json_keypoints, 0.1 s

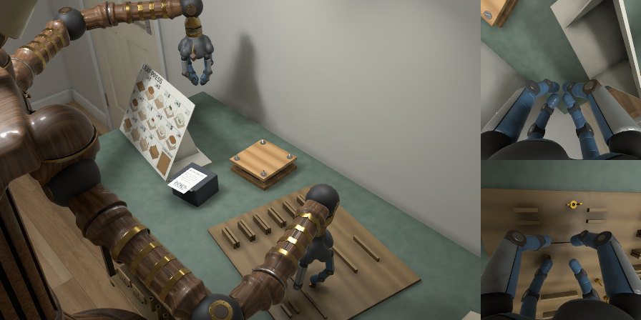R 525 -524 50, -10 15 -98, 83 56 0, 60, tips 0 -40 179, 40 0 178, 0 40 179, -40 0 179. L 804 282 239, 0 0 -100, -100 -8 0, 16, tips 0 18 179, 18 0 179, 0 -18 178, -18 0 179. Base. Camera -195 -1207 1193, 49 63 -60, 76 -65 -5
{"right": {"points": [536.9, -541.5, 168.0, 491.5, -546.4, 50.1, 557.6, -501.4, 49.9], "thumb": [0.0, -39.9, 178.6], "index": [39.8, -0.1, 178.4], "middle": [0.0, 39.6, 179.1], "ring": [-39.6, 0.1, 179.1]}, "left": {"points": [804.0, 282.1, 359.0, 785.9, 280.4, 239.0, 821.8, 283.4, 238.9], "thumb": [0.0, 17.8, 178.8], "index": [17.7, 0.1, 178.8], "middle": [0.3, -17.9, 178.3], "ring": [-17.6, 0.4, 179.4]}, "base": [0.0, 0.0, 0.000]}

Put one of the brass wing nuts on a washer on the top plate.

{"right": {"points": [537.0, -541.6, 158.9, 492.0, -546.5, 40.8, 557.7, -501.9, 40.7], "index": [39.9, -0.1, 178.4], "middle": [0.0, 39.5, 179.2], "ring": [-39.5, 0.1, 179.2]}, "left": {"points": [804.0, 282.2, 359.1, 785.7, 280.3, 239.1, 821.9, 283.3, 239.1], "thumb": [0.0, 17.7, 179.2], "index": [17.7, 0.0, 179.3], "middle": [0.3, -18.2, 178.5], "ring": [-17.5, 0.4, 179.4]}}
